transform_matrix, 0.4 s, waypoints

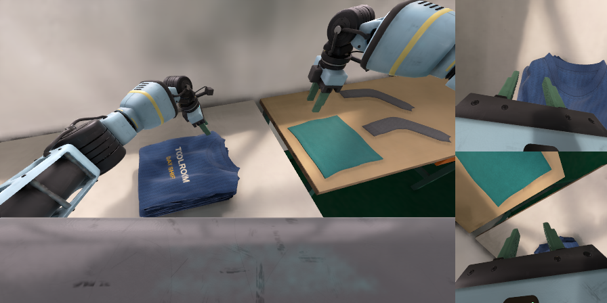R 563 -276 1084, 0 1 -100, -100 1 0, 49. L 621 89 917, 8 -34 -94, -96 -26 1, 49. Base. Head 0 52. Camera 94 0 1431, 62 0 -79, 0 -100 0
right matrix: -0.013 -1.000 0.002 0.563 -1.000 0.013 0.007 -0.276 -0.007 -0.002 -1.000 1.084; gripper: 0.049
left matrix: 0.250 -0.965 0.081 0.621 -0.903 -0.262 -0.340 0.089 0.349 0.012 -0.937 0.917; gripper: 0.049
base: 0.000 0.000 0.000
head: 0.000 0.908

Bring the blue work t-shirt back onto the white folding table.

right matrix: -0.012 -1.000 0.004 0.564 -1.000 0.012 0.006 -0.275 -0.006 -0.004 -1.000 1.084
left matrix: 0.255 -0.963 0.084 0.618 -0.905 -0.269 -0.331 0.085 0.341 0.008 -0.940 0.894
